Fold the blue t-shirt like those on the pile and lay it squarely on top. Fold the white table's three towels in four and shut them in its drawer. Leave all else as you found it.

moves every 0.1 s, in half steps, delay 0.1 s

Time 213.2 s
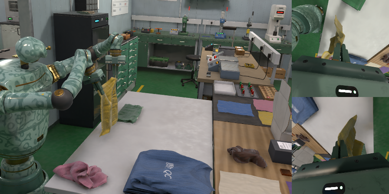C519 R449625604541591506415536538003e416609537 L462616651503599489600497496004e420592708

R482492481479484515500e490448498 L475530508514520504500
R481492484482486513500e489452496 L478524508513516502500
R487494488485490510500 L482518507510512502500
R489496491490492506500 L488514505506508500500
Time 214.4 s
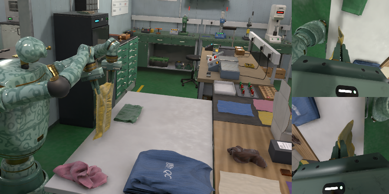C519 R445623600529596494406529520003e413595537 L457623653500600500598500479004e419593710

hold
hold
hold
hold
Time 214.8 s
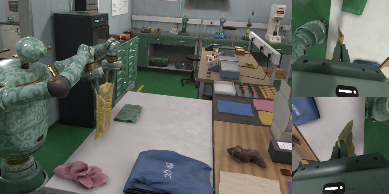C519 R445623600529596494406529520003e413595537 L457623653500600500598500479004e419593710

hold
hold
hold
hold
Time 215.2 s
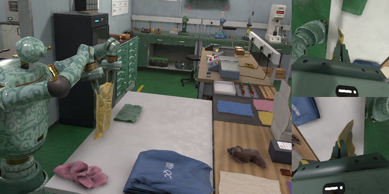C519 R445623600529596494406529520003e413595537 L457623653500600500598500479004e419593710

hold
hold
hold
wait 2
R500506497 L500506497
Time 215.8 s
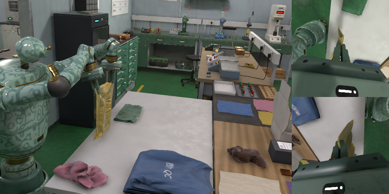C519 R445623600529596494406529520003e413595537 L457623653500600500598500479004e419593710

R502516493 L502516496
R507526489 L506526492
R510532487 L511534491
R517538483 L519540489
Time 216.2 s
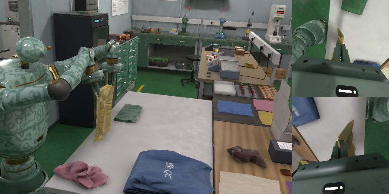C519 R446627598529596494406529520003e414597536 L458627652500600500598500479004e420594709

R524542482 L528542490
R532540486e509552498 L535538489
R541534489 L539534491
R543530492 L543532492
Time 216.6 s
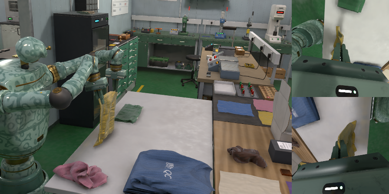C519 R452636595528596494406529520003e416606533 L464636650500600500598500479004e423599707

R545530491 L545530491
R543530490 L545530491
R545530488 L545530491
R543530490500500497500 L545530491
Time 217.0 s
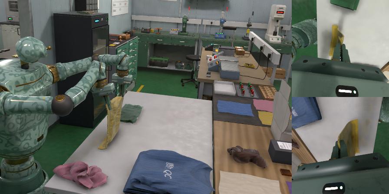C519 R461642593528596493406529520003e416615535 L474642648500600500598500479004e428603702

R543532492e499546517 L543530492
R543532492500500497500 L543532492
R542534491499500496500 L543532492
R542532491 L543532490
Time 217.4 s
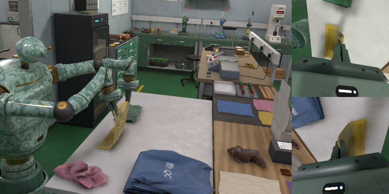C519 R471649591529595493407530520003e416623539 L483649646500600500598501479004e432608697

R543532490499498496500 L543532490
R543532492499498496500 L542532491
R543532492 L542530491499500498500
R539528493500500494500 L538528492
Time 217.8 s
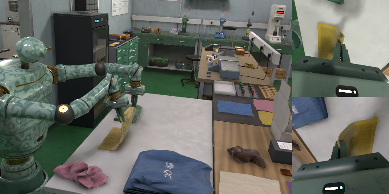C519 R480657588531595493407532519003e416628543 L492656644500600500598501479004e436612689

R533524493 L533524493
R525518495 L526518494
R517512496 L517512496
hold
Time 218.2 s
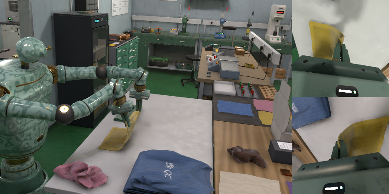C519 R487662587533594493408534520003e416629545 L499661643500600500598500479004e439616683

R501498502
hold
hold
hold
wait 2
